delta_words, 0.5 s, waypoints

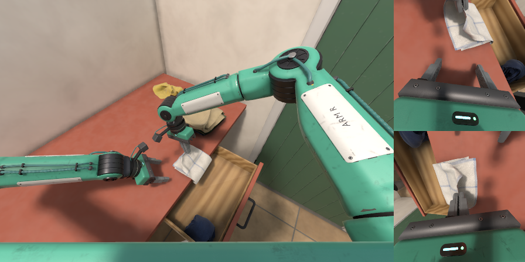R -41 559 389, 25 95 -17, -79 30 54, 2. L -144 597 313, 60 74 32, 48 -1 -88, 79. Base. Head 0 48. Camera 1444, 0 75 67, 100 0 0

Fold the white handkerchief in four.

R right 2 up 2 near 1 tipright 1 close 2 L left 1 up 1 cw 1 B500500500 E500500
